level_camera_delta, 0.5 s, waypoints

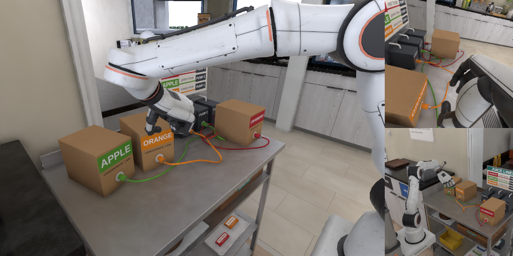R -74 310 619, -19 92 34, 86 0 51, 26, tips 24 33 155, 23 99 156, 9 62 106, -14 57 94, -30 55 84. Base. Camera 504, 1 44 90, 100 -2 0

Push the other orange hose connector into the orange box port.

done
